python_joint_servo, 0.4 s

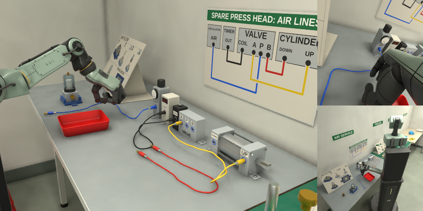R joints -76 -10 116 -25 -81 65, 241 383 56, -11 17 -98, 97 25 -6, 10, tips 22 36 129, 24 77 130, 8 53 90, -13 48 80. Torso joints 721. Base. Camera 741 -623 455, -26 90 -34, 96 28 0
arm.servo_j([-1.333, -0.180, 2.026, -0.433, -1.409, 1.127])
arm.gripper.move(0.010)
arm.move_thumb(0.022, 0.036, 0.129)
arm.move_index(0.024, 0.077, 0.130)
arm.move_middle(0.008, 0.053, 0.090)
arm.move_ring(-0.013, 0.048, 0.080)
torso.move(0.721)
base.move(0.000, 0.000, 0.000)

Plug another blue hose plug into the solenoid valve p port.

arm.servo_j([-1.342, -0.308, 2.123, -0.130, -1.208, 0.517])
arm.gripper.move(0.009)
arm.move_thumb(0.021, 0.036, 0.129)
arm.move_index(0.023, 0.077, 0.130)
arm.move_ring(-0.013, 0.048, 0.079)
